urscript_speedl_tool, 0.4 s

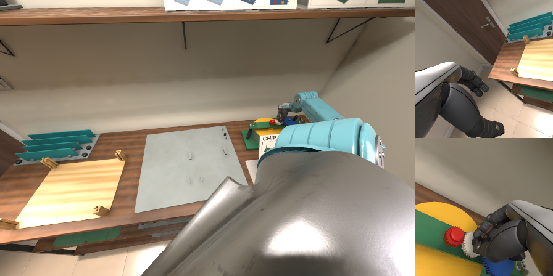R 425 521 621, -1 100 0, 22 1 97, 0, tips 14 39 124, 26 60 126, 6 45 121. L -558 240 -122, 0 100 0, 89 0 -45, 60, tips 15 -9 125, 23 -84 126, 7 -85 126. Base. Head -49 48. Camera 704, 0 74 67, 100 0 0

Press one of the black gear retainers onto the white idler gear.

speedl(in_tool([0.000, 0.001, 0.013, 0.00, 0.00, 0.00]), a=5) # right
rq_move(255) # right
set_thumb([-0.004, -0.012, 0.008]) # right
set_index([0.003, 0.010, 0.005]) # right
set_middle([-0.001, -0.004, 0.001]) # right
speedl(in_tool([0.000, 0.000, 0.000, 0.00, 0.00, 0.00]), a=5) # left
rq_move(95) # left
set_thumb([0.000, 0.000, 0.000]) # left
set_index([0.000, 0.000, 0.000]) # left
set_middle([0.000, 0.000, 0.000]) # left
set_base([0.000, 0.000, 0.000])
set_head([0.00, 0.00])
